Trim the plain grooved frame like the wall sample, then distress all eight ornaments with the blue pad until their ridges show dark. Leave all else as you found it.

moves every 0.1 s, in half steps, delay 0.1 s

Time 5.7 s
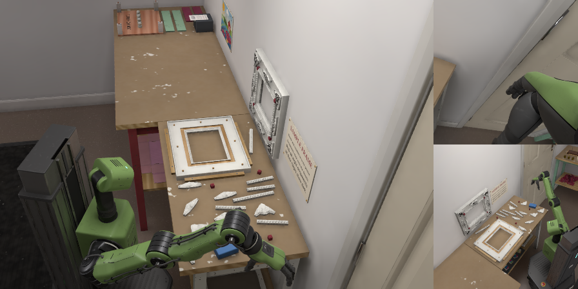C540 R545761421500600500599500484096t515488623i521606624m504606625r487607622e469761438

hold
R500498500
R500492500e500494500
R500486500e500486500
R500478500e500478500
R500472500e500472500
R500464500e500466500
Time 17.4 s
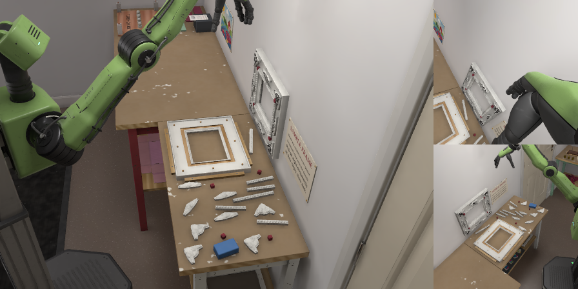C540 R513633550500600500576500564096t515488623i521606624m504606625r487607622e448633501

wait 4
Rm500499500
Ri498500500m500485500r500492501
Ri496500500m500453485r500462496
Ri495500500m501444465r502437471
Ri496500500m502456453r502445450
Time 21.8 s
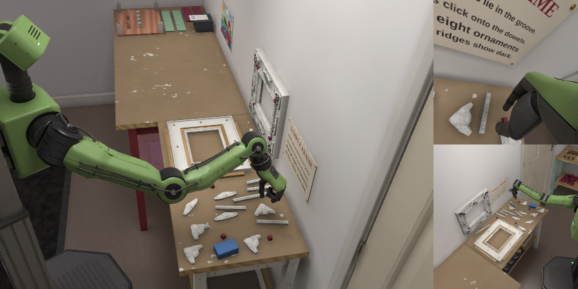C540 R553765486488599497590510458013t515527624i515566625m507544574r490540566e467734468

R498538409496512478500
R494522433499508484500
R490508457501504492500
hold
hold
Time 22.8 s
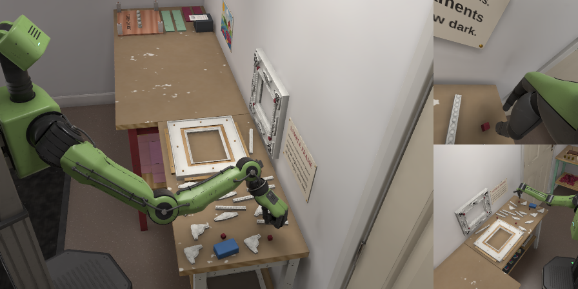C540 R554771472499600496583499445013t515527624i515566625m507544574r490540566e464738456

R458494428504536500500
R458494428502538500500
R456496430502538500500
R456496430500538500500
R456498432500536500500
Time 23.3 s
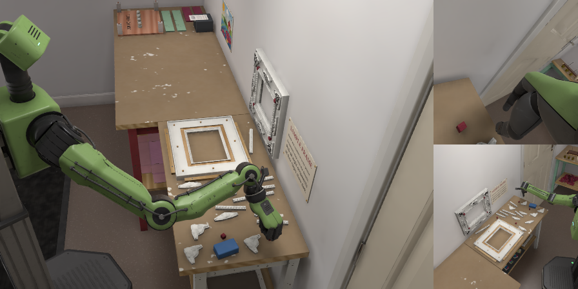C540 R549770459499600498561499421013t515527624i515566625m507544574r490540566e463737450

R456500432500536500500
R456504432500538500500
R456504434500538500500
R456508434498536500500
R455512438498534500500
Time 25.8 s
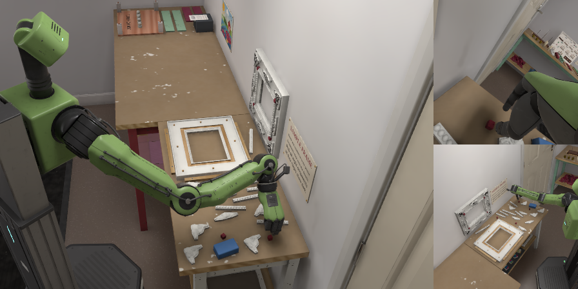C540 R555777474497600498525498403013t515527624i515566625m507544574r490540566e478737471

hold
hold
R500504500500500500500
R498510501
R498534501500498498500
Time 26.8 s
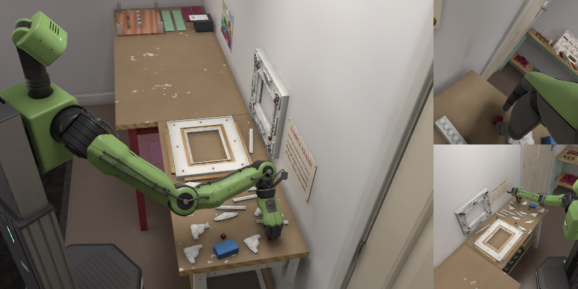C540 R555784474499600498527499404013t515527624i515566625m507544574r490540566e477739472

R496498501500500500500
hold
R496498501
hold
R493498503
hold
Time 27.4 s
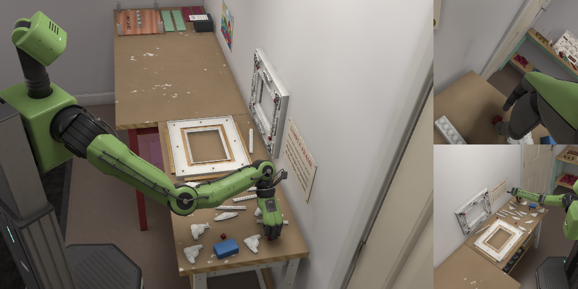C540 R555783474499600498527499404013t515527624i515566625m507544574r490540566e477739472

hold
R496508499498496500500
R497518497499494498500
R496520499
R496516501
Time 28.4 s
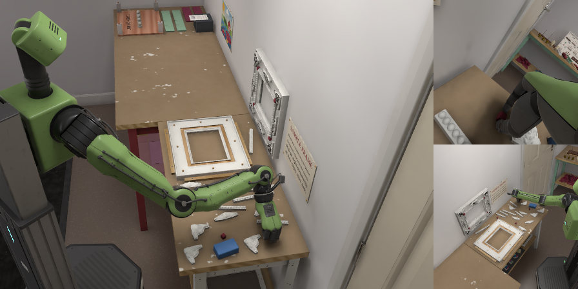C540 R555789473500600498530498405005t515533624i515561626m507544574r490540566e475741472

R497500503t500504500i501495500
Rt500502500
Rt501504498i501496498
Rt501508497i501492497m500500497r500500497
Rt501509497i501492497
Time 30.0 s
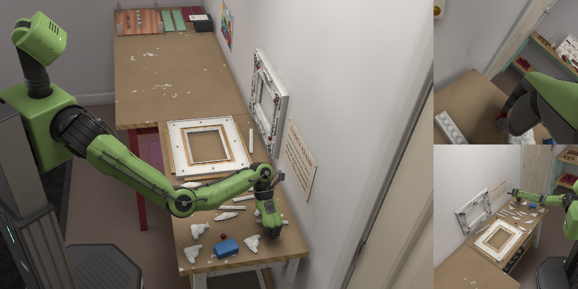C540 R555783474499600497533497406002t515534624i516559625m507544564r490542557e476739471

R506436520498486500500
R505456515500490500500
R500484508
hold
hold
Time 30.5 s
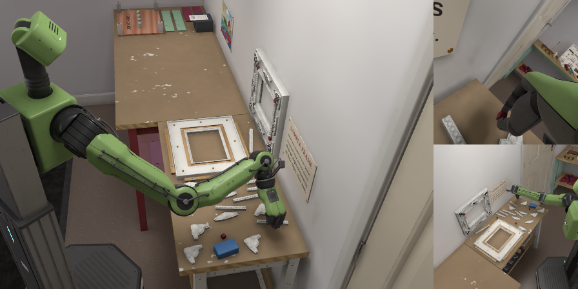C540 R556775476499600496539497408002t515534624i516559625m507544563r490542556e478737470

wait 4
B500500503
B500500512
B500500525
R498500508500498500500 B499500540
B499500552
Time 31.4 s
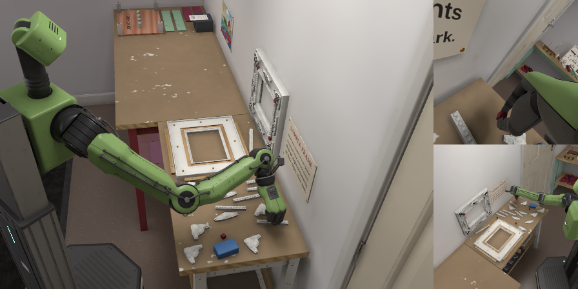C540 R557775485499600496543497410002t515534624i516559625m507544563r490542556e479737477

B499500561
R497500503 B500500568
B501500574
R497500505 B501500578
B501499580
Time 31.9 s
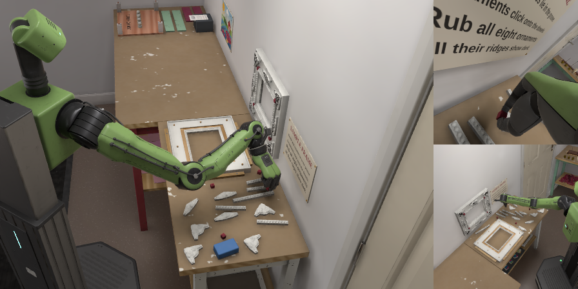C540 R555775530500600496564497423002t515534624i516559625m507544563r490542556e481737506

B500499580
B500499576
B500499570
B501499561
B501499552
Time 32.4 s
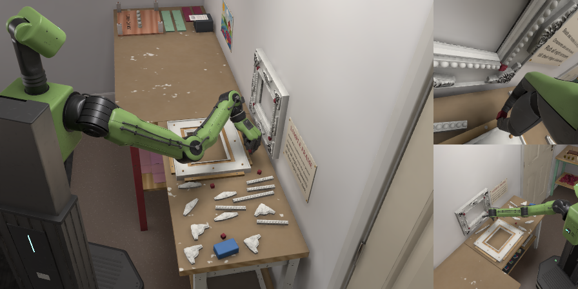C540 R539775580501600496582497443002t515534624i516559625m507544563r490542556e475738535

R499500501 B500499540
R499498501 B500499528
B500499513
R502498499
hold
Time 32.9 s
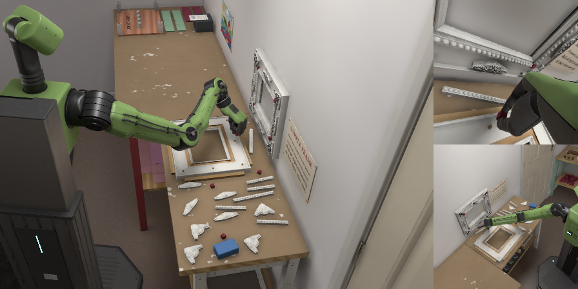C540 R530775598502600496588497452002t515534624i516559625m507544563r490542556e472738545

R498500501
R495500504502500499500
hold
hold
R493490513500492500500t502509498m500501499r500501499 B500500500
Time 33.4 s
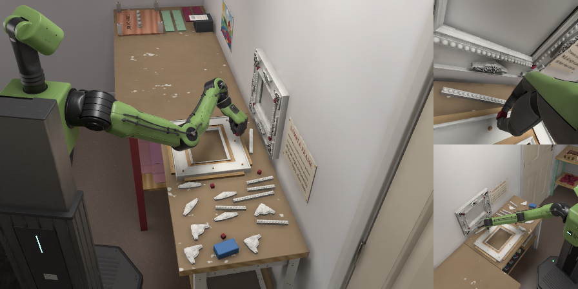C540 R531775598502600497587496452002t515534624i516559625m507544563r490542556e472738545

R489482527501484502500
R481480541501474502500
R475486549500468503500
R470492555500464503500
R470498558501464502500
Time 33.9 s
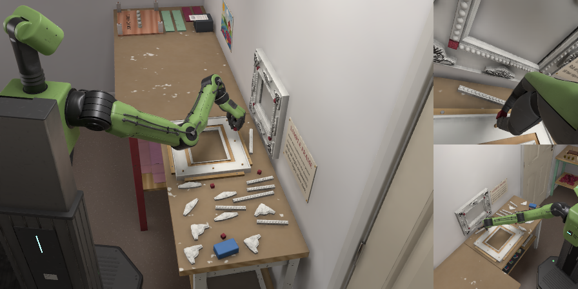C540 R527771605501600497595498470003t516535624i516559625m507545562r490543555e471738547

R470500558502464499500
R470502558500466500500
R469504561500466500500
R469506564500466500500
R472508558499470498500
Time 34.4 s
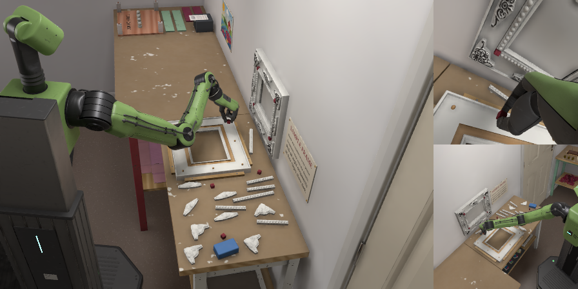C540 R520771617501600498600499501003t516535624i516559625m507545562r490543555e467741550

R478506549499478498500
R484504534500488500500
R489502524
hold
hold
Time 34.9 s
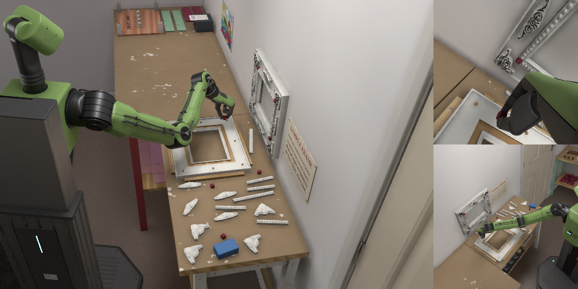C540 R517772623501600498599499515003t516535624i516559625m507545562r490543555e465742551

R488524523502498499500
R480542529503496500500
R478548530503496503500
R481538528
R485524523501498502500
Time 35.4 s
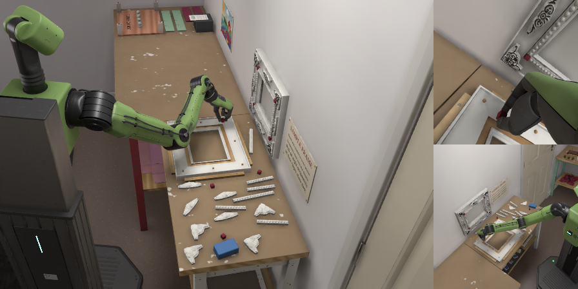C540 R515780626499600500598501518003t516535624i516559625m507545562r490543555e463744552

hold
R493504516
hold
R493504516
R493508516500500497500t500508497
R494514515500498497500
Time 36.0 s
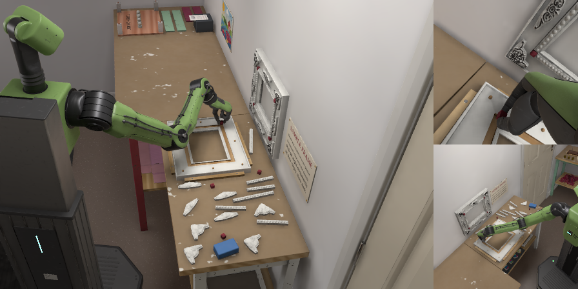C540 R514781626499600500598501518003t516535624i516559625m507545562r490543555e462745551

R494518515
R493516516
R493512516
R495508517
R498506517
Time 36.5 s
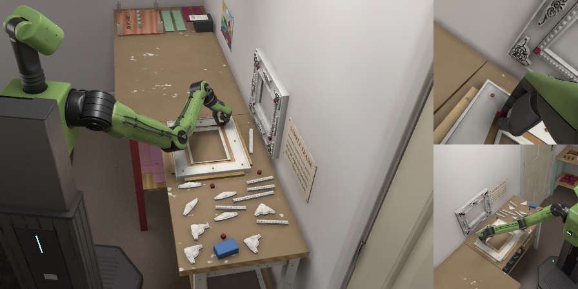C540 R514784626499600500598501520003t515535624i516559625m507545562r490543555e462746551

hold
R494506518500500500500
R492506519
R492504519
R492504519
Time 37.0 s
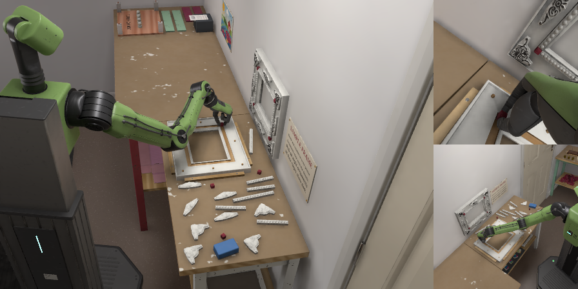C540 R515784627499600501598501520003t515534624i516559625m507545562r490543555e462745551

hold
hold
hold
Rt501504499i501496499
Rt499500500i499500500
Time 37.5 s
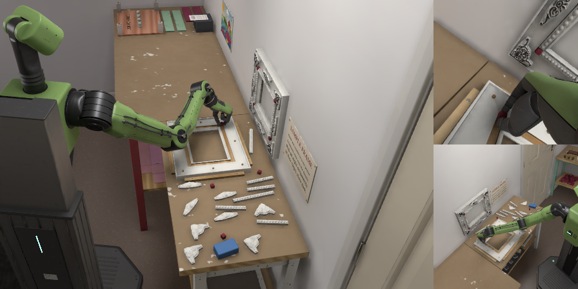C540 R515784627499600501598501520003t515534624i516559625m507545562r490543555e462745552

Rt500498500i500502500
R494502515t500497500i500503500
Ri500504500
R494500515t500498500
R493496516m500499504r500498504
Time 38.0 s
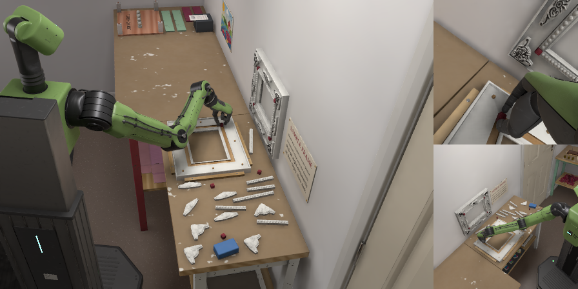C540 R515784627499600501598501520008t515531624i516563625m507545562r490543555e462745552

R493488516500500497500t500499500r500497506
R493476516i499501500m499499508r500498508
R494468515t500499500m499500505
R493476516499502498500m500500504r500500504
Rm500500502r500500503
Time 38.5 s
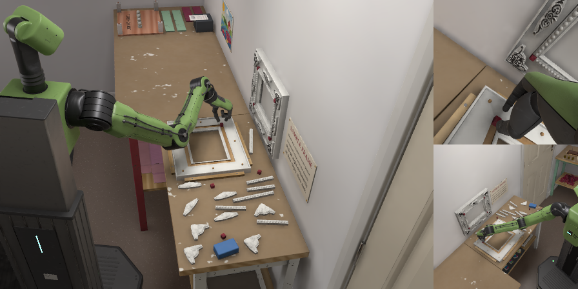C540 R515778627500600501598500520010t515530624i515565626m506544570r490541564e463744552

R493502516499500498500m500500502
Rm500500502
R494500515t500498500i500502500m500500502
R494492515499502498500m500500502
R493482513500506500500m500500502
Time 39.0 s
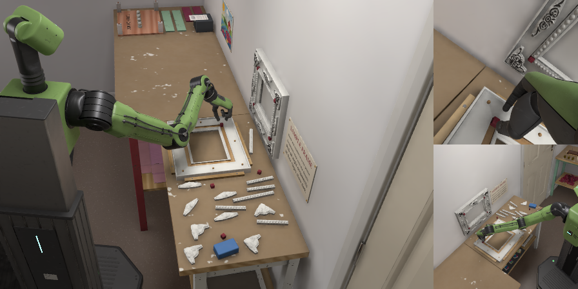C540 R515777627500600500598500520012t515528624i515566626m506544573r490541566e463744552

R496476501499512498500
R500474484499518498500
R503480469496524498500
R504488461496530498500
R506496457496532498500
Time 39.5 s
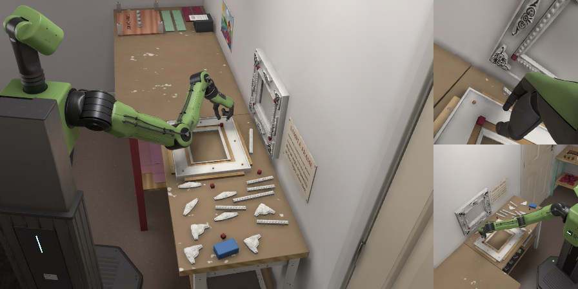C540 R517771618501600499600499503013t515528624i515567626m507544574r490541566e466742549

R504498458495530497500
R504500466495526497500
R501502476496520498500
R499502493496512498500
R498500504
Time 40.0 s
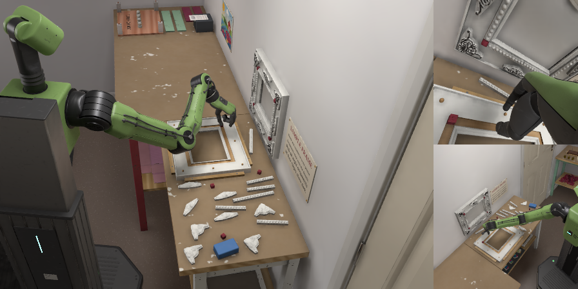C540 R519771607502600496598498483013t515528624i515567626m507544574r490541566e469742545

hold
hold
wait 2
B500500496
B501500483
B503500465
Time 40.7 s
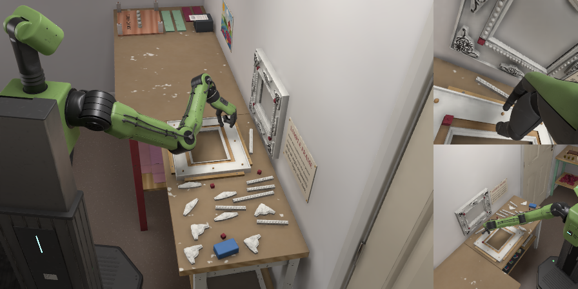C540 R520771605502600495598497481013t515528624i515567626m507544574r490541566e470742543

R496502511500502500500 B504500447
B504500436
R498502513 B504500432
B504500433
B504500441
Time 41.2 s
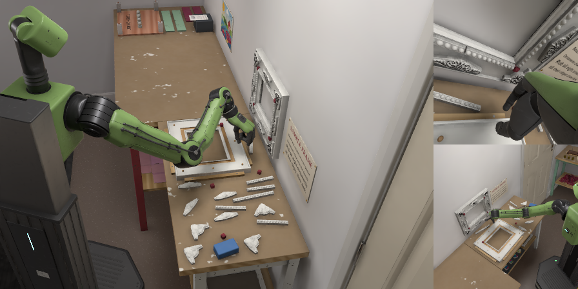C540 R540771571500600495591498460013t515528624i515567626m507544574r490541566e477741521

B503500454
B502500471
R497500515
R496500517
hold
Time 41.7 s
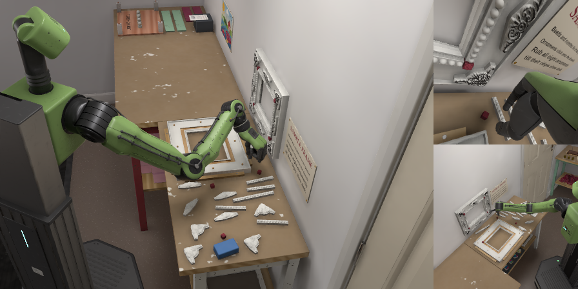C540 R545771555500600495587498451013t515528624i515567626m507544574r490541566e479742512

hold
hold
R510524514501500498500
R522546514503500499500
R529558511503500499500
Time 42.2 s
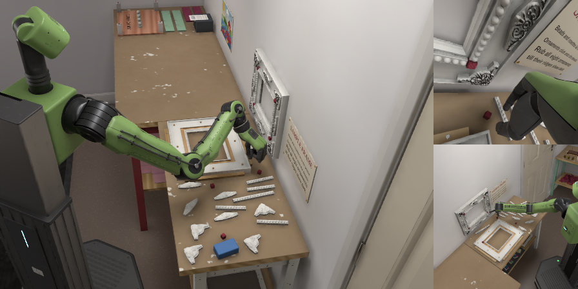C540 R547776555500600496588498452013t515528624i515567626m507544574r490541566e478742512

R530550509504500498500
R518532509
R505512510
hold
hold
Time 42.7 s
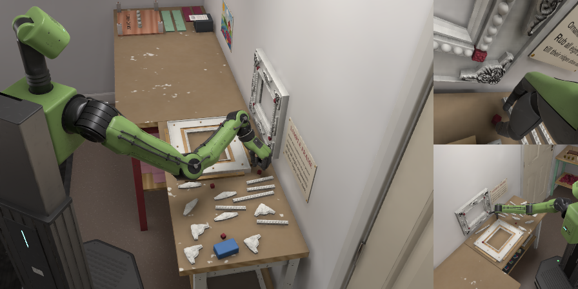C540 R551782555500600498588499452013t515528624i515567626m507544574r490541566e477743513

hold
R501502510
R502502508
R505504508
R505510508501502498500
R502518508
R499522509
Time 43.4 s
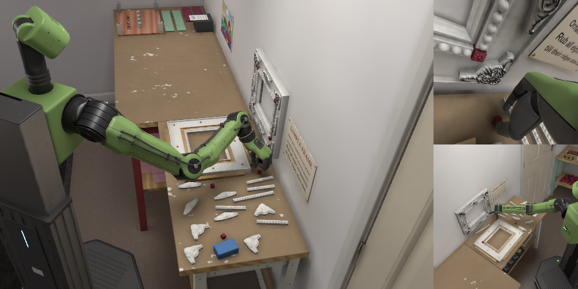C540 R552785555501600499587499451013t515528624i515567626m507544574r490541566e477743512

R499520509500500500500
R499516509
R499512509500500500500
R499510509t500505500i500494500
hold
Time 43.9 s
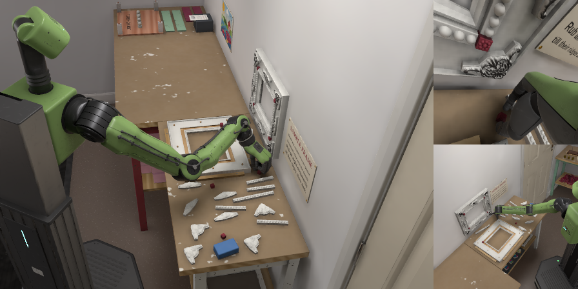C540 R552788555500600500587500451012t515528624i515566626m507544574r490541566e476744513

R500504507i500494500
Rt500504500i501494500
Rt500503500i501494500
Rt500504500
Rt501503499i501495498
